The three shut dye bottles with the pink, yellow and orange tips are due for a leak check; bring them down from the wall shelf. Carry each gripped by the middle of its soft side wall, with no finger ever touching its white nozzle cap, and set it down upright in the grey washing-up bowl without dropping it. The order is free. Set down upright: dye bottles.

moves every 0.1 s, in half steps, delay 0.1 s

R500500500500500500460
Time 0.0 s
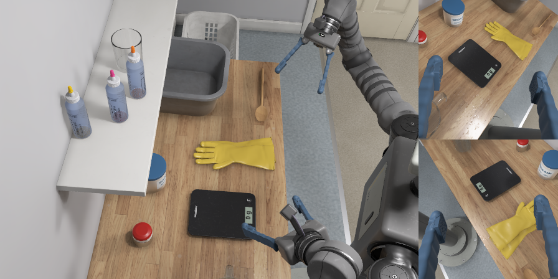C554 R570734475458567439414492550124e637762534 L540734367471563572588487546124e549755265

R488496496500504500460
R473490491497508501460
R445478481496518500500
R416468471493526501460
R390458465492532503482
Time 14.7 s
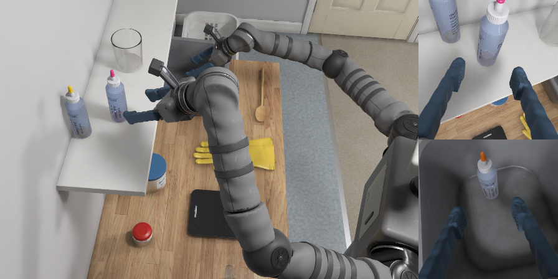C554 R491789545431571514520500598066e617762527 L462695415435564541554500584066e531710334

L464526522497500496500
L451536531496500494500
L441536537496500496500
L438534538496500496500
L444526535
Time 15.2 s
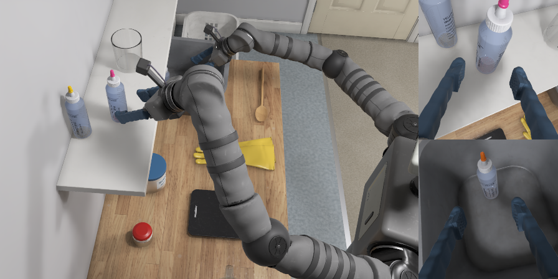C554 R491789545431571514520500598066e617762527 L454701421438567540554500584066e532711345

L452520529
L462514523
L470510519
L480504512
L490502506
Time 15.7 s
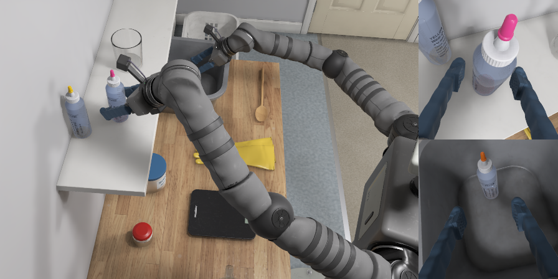C554 R491789545431571514520500598066e617762527 L445704426439568539554500584066e536710357

hold
L499500502500500500472
L500500500
L500500500
hold
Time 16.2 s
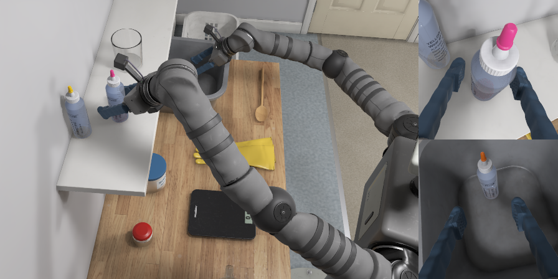C554 R491789545431571514520500598066e617762527 L444704426438568539554500584066e536709358

hold
hold
L500500500500500500495
hold
hold
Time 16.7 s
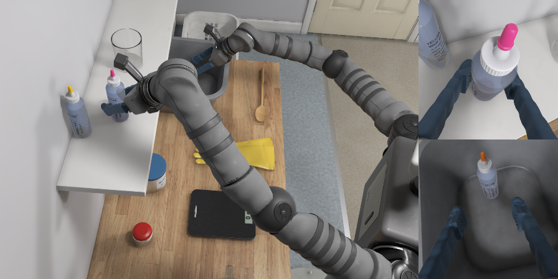C554 R491789545431571514520500598066e617762527 L444704426438568539554500584040e536709358

hold
L510488498
L523474498
L553462506500506500500
L583458517500510500500
L612464531500516500500
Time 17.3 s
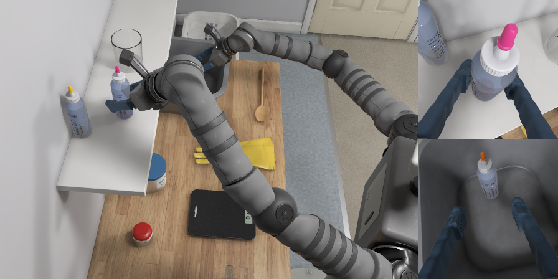C554 R491789545431571514520500598066e617762527 L449700427439568540555500584040e537708356

L627474541501518498500
L635494552499520497500e486508466
L635514561499522497500
L625540567499522497500
L611562573499520497500
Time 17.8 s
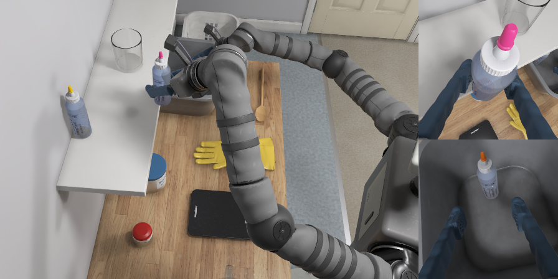C554 R491789545431571514520500598066e617762527 L474698436443568547565501576040e534708347

L596584577499518497500
L581600579501518498500
L568612579501516498500
L558618576501516498500e473580527
L552620575501514498500
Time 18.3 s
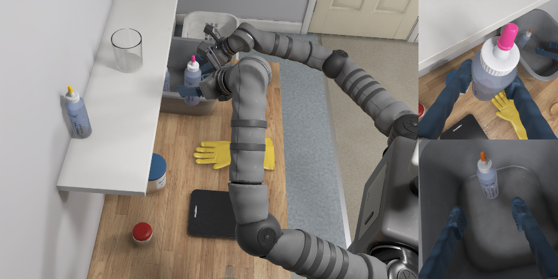C554 R491789545431571514520500598066e617762527 L492718453450568554574500568040e528721349

L549622576501514498500
L549622576500514500500e487564529
L549622576500514500500e492560530
L551622577500514500500
L553620578501514498500
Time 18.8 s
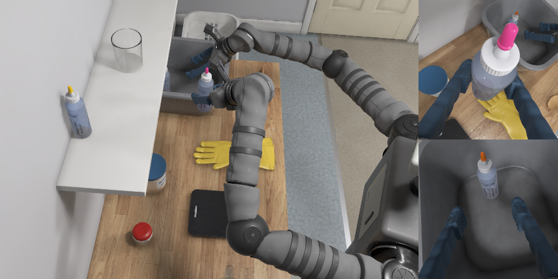C554 R491789545431571514520500598066e617762527 L501739466455568558579500561040e526733354

L554618579501514498500e502562541
L557616578501514498500e504554540
L557616578500516500500
L556616580500516500500
L554616579500516500500
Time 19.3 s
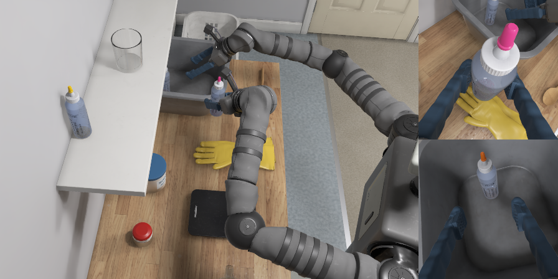C554 R491789545431571514520500598066e617762527 L511763482461568562584500553040e526744362

L554616581500518500500e518562549
L552616580502518501500e521556548
L550618579502518501500e524558550
L548618578502518501500
L545618576503518499500
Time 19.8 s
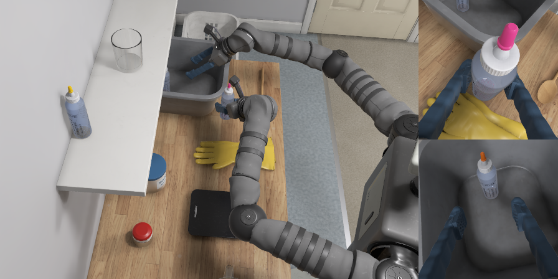C554 R491789545431571514520500598066e617762527 L522786498468568566590500543040e530756373

L540612572503516499500
L535606564500514500500
L529596553500512500500
L523586543502510501500
L515574528
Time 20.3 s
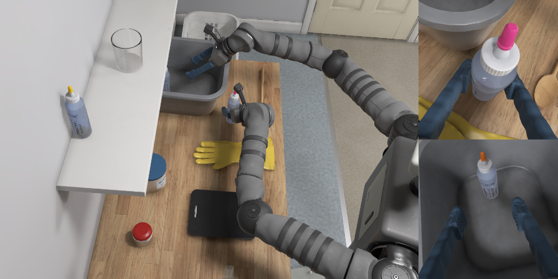C554 R491789545431571514520500598066e617762527 L529808511476569569594500534040e537769383

L509564518502504501500e516530513
L504550509e508514506
L503536504e503502504
L502522501
hold
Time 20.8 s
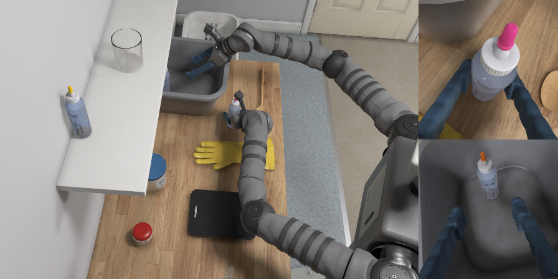C554 R491789545431571514520500598066e617762527 L531819514477568570595500531040e540775385

hold
hold
hold
L500500500500500500518
hold
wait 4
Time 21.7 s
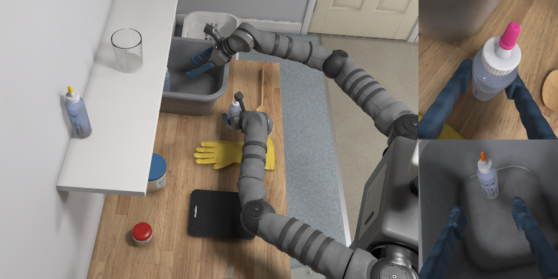C554 R491789545431571514520500598066e617762527 L531820514477568570595500531058e540775385

hold
hold
L501492494
L504478484
R508498493 L505454464498498499500
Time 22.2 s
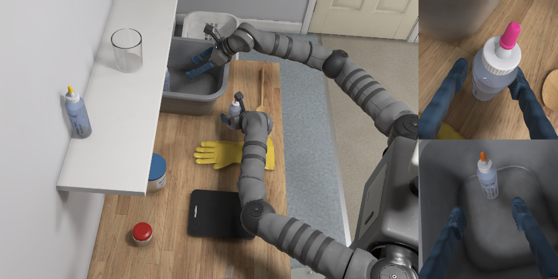C554 R491789545431571514520500598066e617762527 L531819514477568570595500531058e539774385

R519492480500498500500 L502430443498494499500
R540486460502496501500 L495410426496490500500
R563478437501494503500 L484400411494486499500
R583474419500494500500 L474396404493482496497
R596470407498496495500 L464394402491478496500
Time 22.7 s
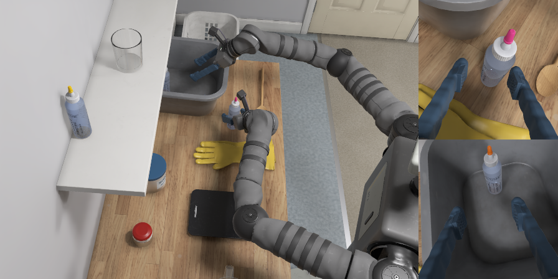C554 R496788540430571514519500598066e622762529 L530806503474569568593500536058e533766377

R603474402496496485500 L460394402491476496500
R607480402496498473500 L455392403493476496500
R607494411492498462500 L452390404495476497500
R601504423492498453500 L450390408496476498500
R597520437492500453500 L449388410498476499500
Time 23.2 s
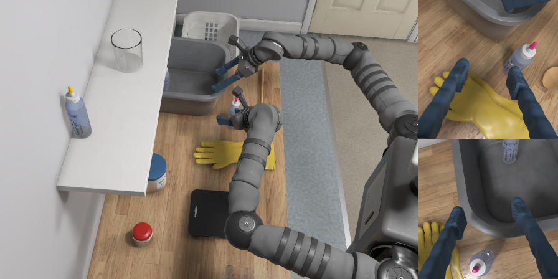C554 R518783520440579511517500599066e634756533 L521783482465572560586500551055e525747361

R596538447491500455500 L448386411501476503500
R597558459495498470500 L447384413503476504500
R591572474498492495500 L448384416506476505500
R581574485502488514500 L449382419508476506500
R564564492503486526500 L446382419507476508500
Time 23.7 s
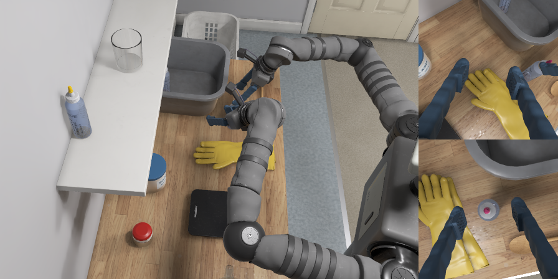C554 R535791512457590507516500599066e639755534 L512762467455570555578500563055e524735351

R546548494503488526500 L445382419509478509500
R530534497501490521500 L442384419509478509500
R519520498499494515500 L441386417508478511500
R512512499500496509500 L439388416508478511500
L438390413506478510500
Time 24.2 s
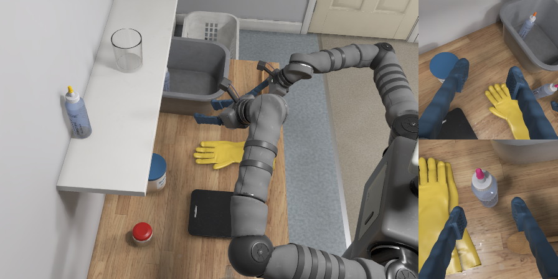C554 R544801511442582505508500600066e660760536 L500737449442563551566500575055e526721336

L435394411506478510500
L430398411506476510500
L425400413506474510500
L417406416504474509500
L407412418504472509500
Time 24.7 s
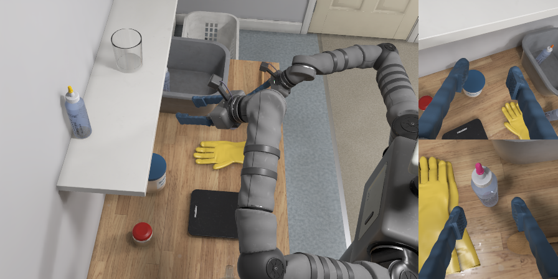C554 R545801510441581505508500600066e661760536 L488718433432557545555500583055e529714327

L395420423504472509500
L386430429504470509500
L378438435504470511500
L376448440504470511500
L381454447502472510500e509482531
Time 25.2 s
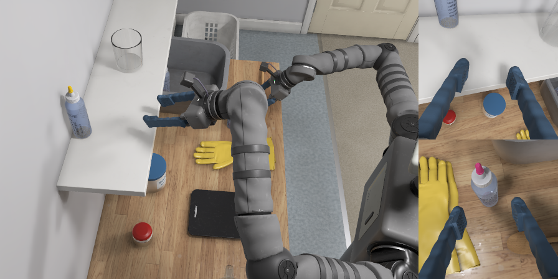C554 R545801510441581505508500600066e661760536 L467702418421553532538500592055e533709325

L393464455502474510500e510482534
L414472466501478507500
L437480475501484507500
L460486482500488504500
L478492491
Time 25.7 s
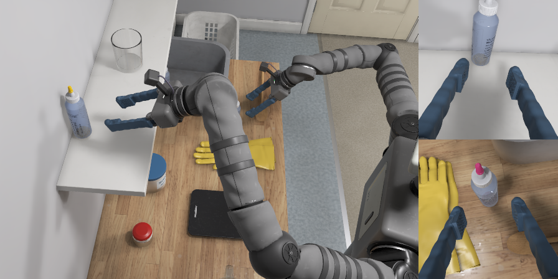C554 R545801510441581505508499600066e661760536 L447695410415548519522500597055e534706332

hold
hold
hold
hold
R490510502
R479524501
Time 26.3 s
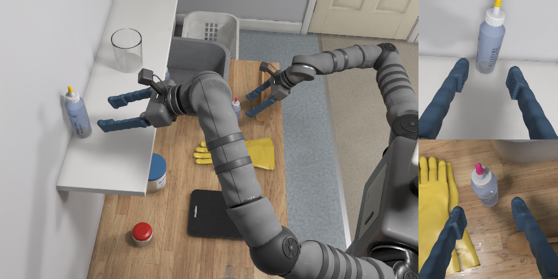C554 R545801510441581505508500600066e661760536 L444694408414547517519501598055e534705334

R462542501
R450558502
R447564503
R447564503
R456558503
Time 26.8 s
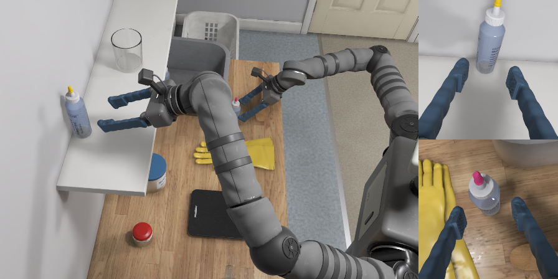C554 R538809511442581505508500600066e654763535 L444694408413547517519501598055e534705334

R462550504
R472538502
R479526501
R488516501
hold
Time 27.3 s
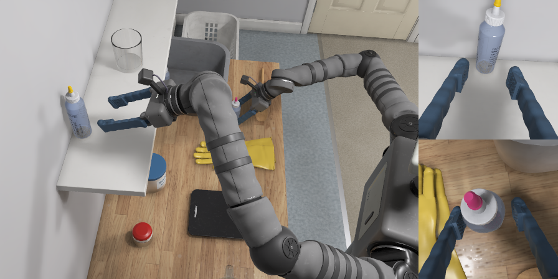C554 R530819511442581505508500600066e648768535 L444694408413547517519501598055e534705334

hold
R498500499498500499471
hold
hold
R500500500
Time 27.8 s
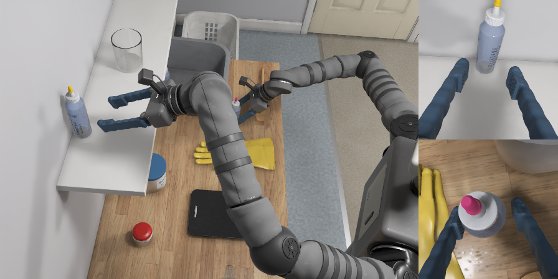C554 R530820511442581504508500600059e647769534 L444694408414547517519501598055e534705333

hold
hold
R500500500500500500495
hold
hold
R500484500
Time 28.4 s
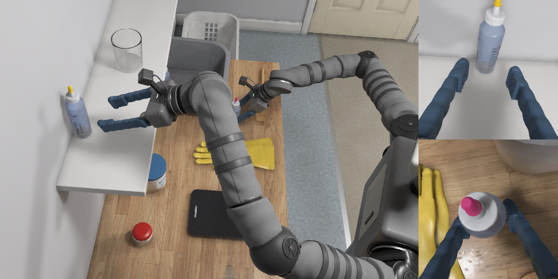C554 R530820511442581504508500600040e647769534 L444694408414547517519501598055e534706333

R502464501
R506432501502502501500e503470504
R510406503500504500500e502460505
R513386502500506500500
R512372504500506500500
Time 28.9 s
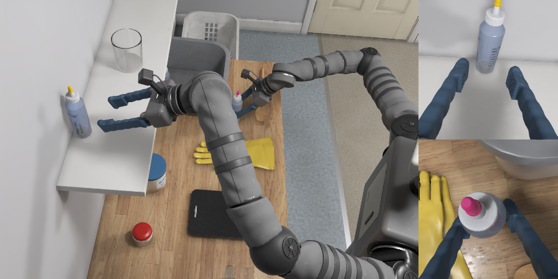C554 R531807512441581505509500600040e647763535 L444694408414547517519501598055e534705333

R507368508500506500500
R498366513500506500500
R479374523500506500500
R461386532
R434412543500504500500
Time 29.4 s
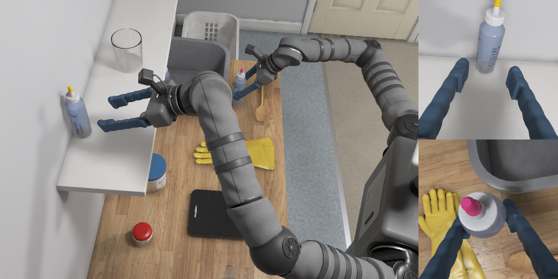C554 R530783514441581507513500599040e645756535 L444694408413547517519501598055e534705334

R412440554
R395472562
R388500562502502501500
R392522560
R401536555
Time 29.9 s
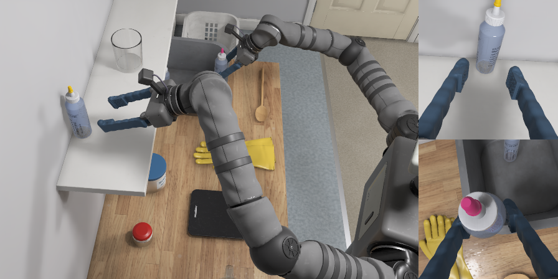C554 R512775525442581507514501599040e628752532 L444694408413547517519501598055e534705334

R420538543504504502500
R442534531
R466524519
hold
hold
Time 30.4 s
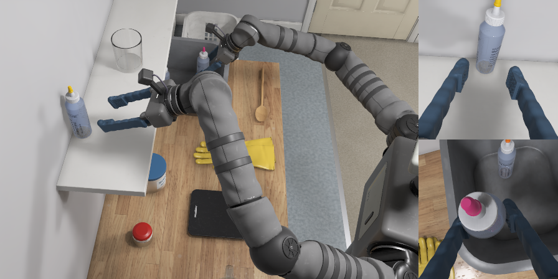C554 R499781532442581509516500599040e616753527 L444694408413547517519501598055e534705334

hold
hold
R487512507
R472526515
R453548526499502502500
R440566535
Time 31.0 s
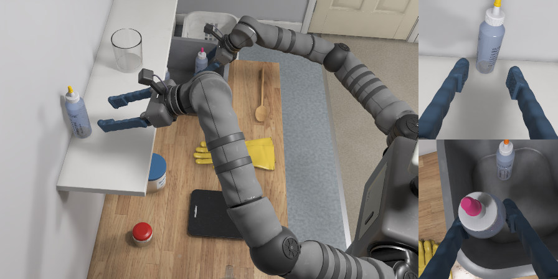C554 R496783534442581509516500599040e613755525 L444694408414547517519501598055e534705333

R432582542499504502500
R431592544
R440598539502504501500
R449598535502504501500
R460594527502504501500
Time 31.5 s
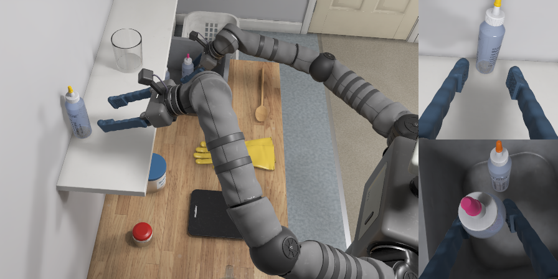C554 R484798541442581509517501599040e603760519 L444694408413547517519501598055e534705334

R470586519
R481576511
R490564506
R496550503
R500536500
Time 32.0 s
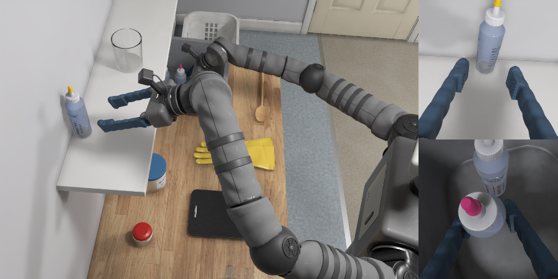C554 R479815545442581511519500598040e596766513 L444694408413547517519501598055e534705334

R500522500
R500510500
hold
hold
R500502500500500500517
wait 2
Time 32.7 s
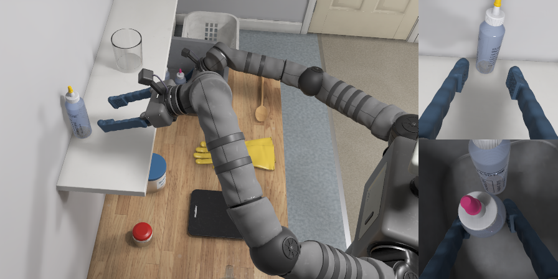C554 R478819545442581511519500598040e596769512 L444694408414547517519501598055e534706333

hold
hold
R500500500
R505492498 L493504501
R517478497 L483512503501498498500
R534454495 L466524505500498496500
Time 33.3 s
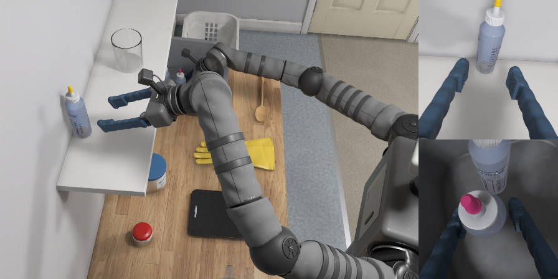C554 R479819545442581511519500598057e596769512 L444694408413547517519501598055e534706334

R554428491498502499500 L448534510501496494500
R570408490499502497500 L434538512501496494500
R580398488500502496500 L428536513500496496500
R581402489498502495500 L431530512
R574410490498504495500 L439522510499498497500
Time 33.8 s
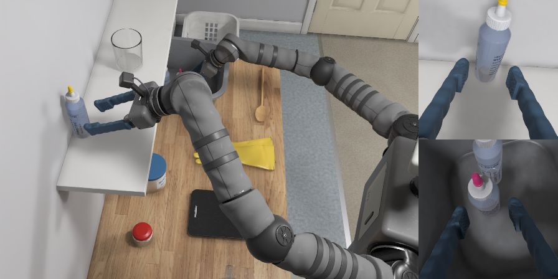C554 R490803543443581512520500598057e611762524 L433701410415551515517500599055e533710345

R561428490 L451516509
R544446493498502495500 L463510506
R529466496 L474506503
R517482497
hold
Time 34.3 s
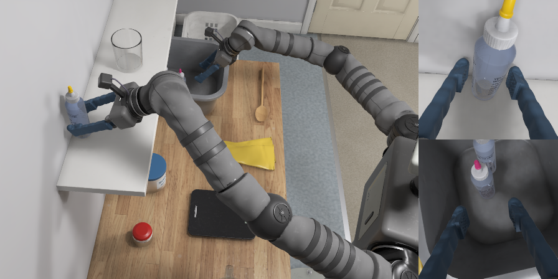C554 R500791542445582513522500598057e617757527 L425703412416552514517500599055e534711355

L497500501
L499500502500500500482
hold
hold
L500500500
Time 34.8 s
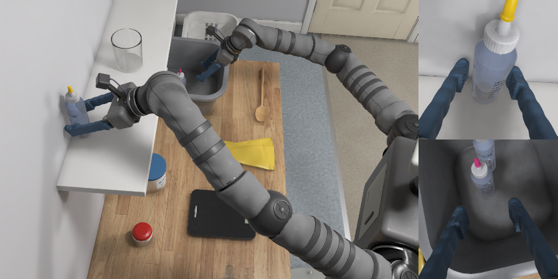C554 R501790541445583512522500598057e618756528 L424704412416552514517500599055e535711356

hold
hold
hold
hold
L500500500500500500494
hold
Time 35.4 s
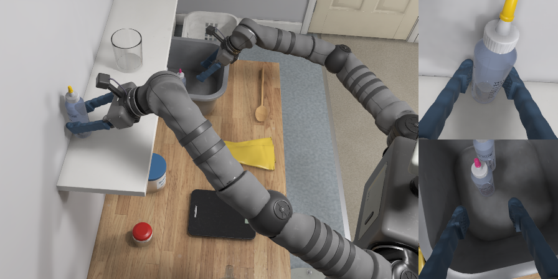C554 R501790541445583512522500598057e618756528 L424704412416552514517500599041e535711356

hold
L511486501
L525472504502502501500
L556462517501508503500
L586460530500514500500
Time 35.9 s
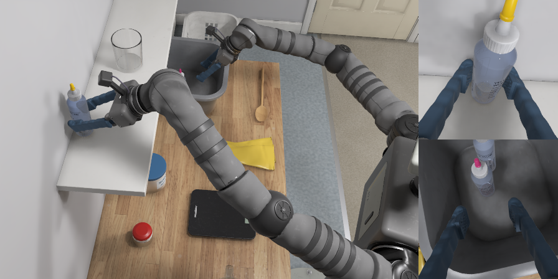C554 R501790541445583512522500598057e618756528 L427700413415551515518499598041e535709354

L610468544498520499500
L625474554499524497500
L633482560499528497500
L636490564501530498500
L636498568501530498500
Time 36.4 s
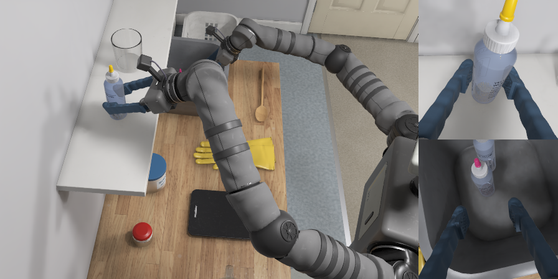C554 R501790541445583512522500598057e618756528 L448695422418551527531500595041e535706342

L636506573499530497500
L634514576498530499500
L630522579498532499500
L624536582501532498500e489518504
L616550585501532498500
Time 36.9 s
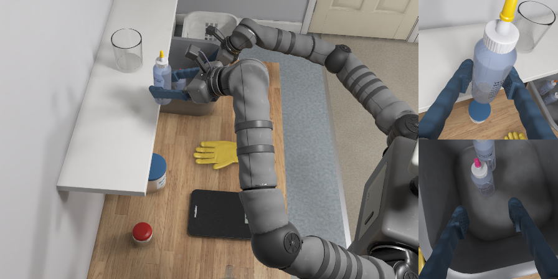C554 R501790541445583512522500598057e618756528 L474697436425551542549501587041e535704337

L605566589501532498500
L594580590500530500500
L583590589498530499500
L575600587498530499500
L570606584501530498500
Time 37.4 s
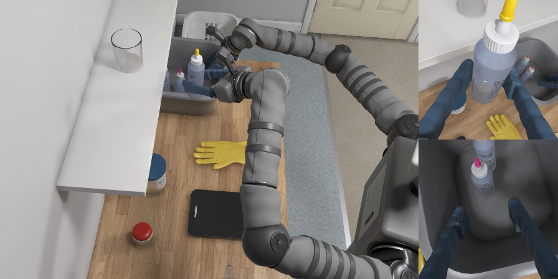C554 R501790541445583512522500598057e618756528 L495713455436551558568501574041e531713341

L568610583501528498500
L567610581501528498500
L571608581500530500500
L577606579500530500500
L579604575500532500500
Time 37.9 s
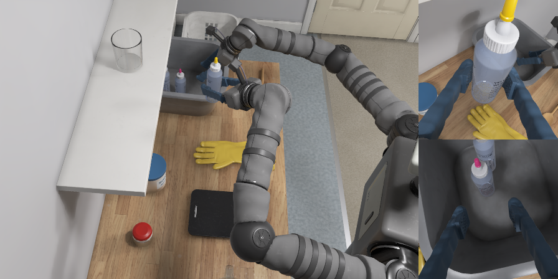C554 R501790541445583512522500598057e617756528 L508733470448551568579501561041e527723347

L580604576500532500500
L580604576500532500500
L579606578500530500500
L575608578501528498500
L570610580501528498500
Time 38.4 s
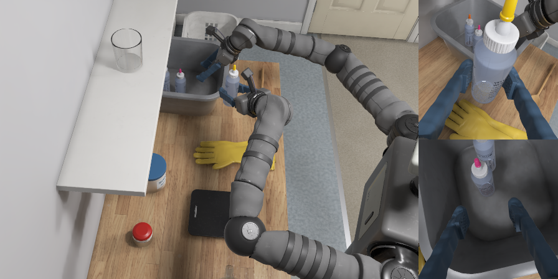C554 R501790541445583512522500598057e617756528 L523754486463552577590501543041e525737356

L561610580503526499500
L551614581502522501500
L544618582502520501500
L532620583502518501500
L523622583500516500500
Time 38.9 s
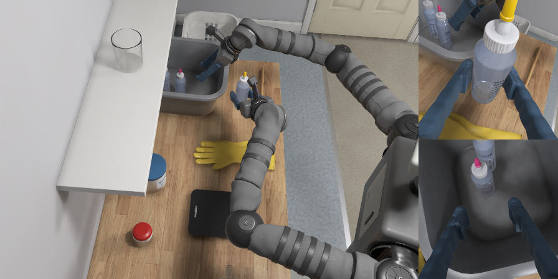C554 R501790541445583512522500598057e617756528 L534779504477552583596500527041e528757370

L512622582500514500500
L506620581500510500500
L501614574502508501500
L495608567502506501500
L492596556502506501500
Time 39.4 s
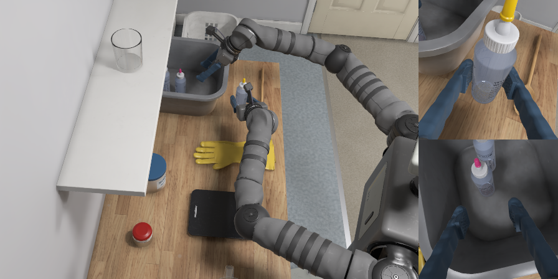C554 R501790541445583512522500598057e617756528 L536800518483552584598500519041e535770380

L492586547
L492574534
L494562521
L496548512
L497536505
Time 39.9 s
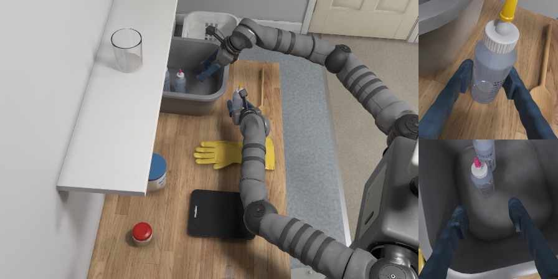C554 R501790541445583512522500598057e617756528 L535816526485551585599500517041e543779387

L499522502
hold
hold
hold
L500500500500500500500
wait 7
L500500500500500500517
hold
hold
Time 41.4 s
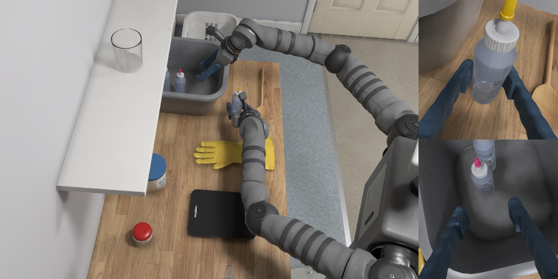C554 R501790541445583512522500598057e618756528 L535819527485551585599501517041e544782388

hold
hold
hold
R500500500500500500508 L499498497
L501490485498500499500
